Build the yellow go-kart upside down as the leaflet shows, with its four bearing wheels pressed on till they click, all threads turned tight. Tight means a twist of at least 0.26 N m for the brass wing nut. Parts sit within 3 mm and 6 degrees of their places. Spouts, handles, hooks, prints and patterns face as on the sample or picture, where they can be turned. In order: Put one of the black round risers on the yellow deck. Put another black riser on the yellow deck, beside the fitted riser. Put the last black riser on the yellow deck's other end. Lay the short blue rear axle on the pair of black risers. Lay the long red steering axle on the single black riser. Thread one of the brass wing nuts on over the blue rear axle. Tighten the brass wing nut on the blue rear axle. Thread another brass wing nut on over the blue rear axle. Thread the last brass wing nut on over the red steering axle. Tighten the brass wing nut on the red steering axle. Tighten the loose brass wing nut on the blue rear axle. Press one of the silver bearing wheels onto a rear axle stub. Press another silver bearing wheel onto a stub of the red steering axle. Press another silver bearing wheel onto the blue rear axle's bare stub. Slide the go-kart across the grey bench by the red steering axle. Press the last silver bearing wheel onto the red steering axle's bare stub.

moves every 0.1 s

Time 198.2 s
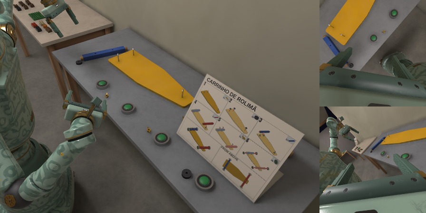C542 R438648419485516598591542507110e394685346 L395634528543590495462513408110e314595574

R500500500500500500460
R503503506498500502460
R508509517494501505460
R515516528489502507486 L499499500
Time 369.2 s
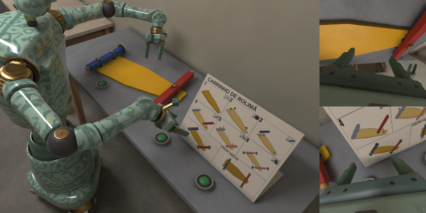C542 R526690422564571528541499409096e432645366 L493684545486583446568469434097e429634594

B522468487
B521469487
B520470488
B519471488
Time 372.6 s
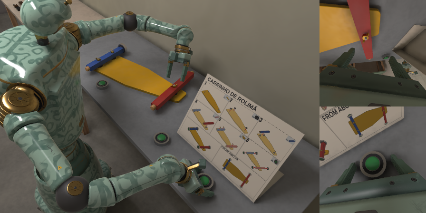C542 R546713374566572521531499405091e447656331 L521684500481583447562468428097e463634553

hold
R500499500500500500460
R500499500500500500490
R499499500500500500490
R499499500500500500490
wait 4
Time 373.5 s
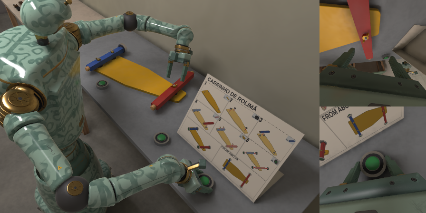C542 R546713374566572522531500405067e447656331 L521684500481583447562468428097e463634553

R499488501499499499500 L503502506507497498466
R498477504498497499500 L507504512515494495500
R492473513493488497500 L510505518522492493500
R484477525486477494500 L512506522526490491500
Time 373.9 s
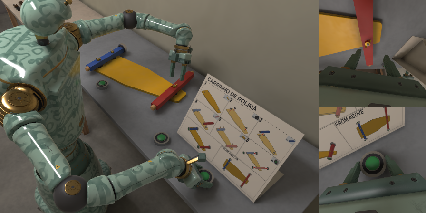C542 R545706376566571523539494408067e446653329 L524686505489592463566479428063e463631553

R478483536480468490500e500484495 L513506524528489489500
R473487543477462488500e502483497 L513505525527488488500
R471489546476459486500 L513504524526489488500
R471490546476458485500 L512503522524490488500
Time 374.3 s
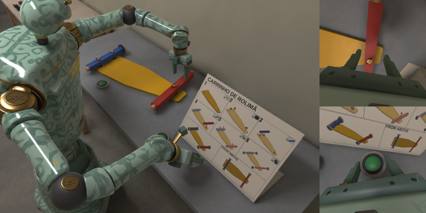C542 R534700393562570535575459447067e447646328 L530688515508600502576495435063e464625551

R471490546476458484500 L509502517519492490500
R471489547477458483500 L506501512513494493500
R471489547478458481500e513482509 L503500506507497496500
R470489546479458480500e515480512
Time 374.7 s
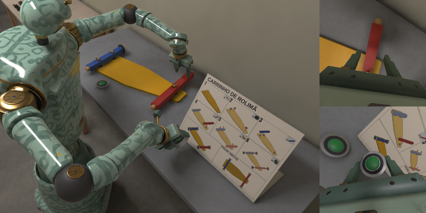C542 R522696413554569548572433516067e451640331 L533689520518596523581499442063e465623549

R470489546480459479500e516479515
R470489546481459478500e517478519
R470490546483459477500e517477521
R471490545484459476500e518475526 L499500500
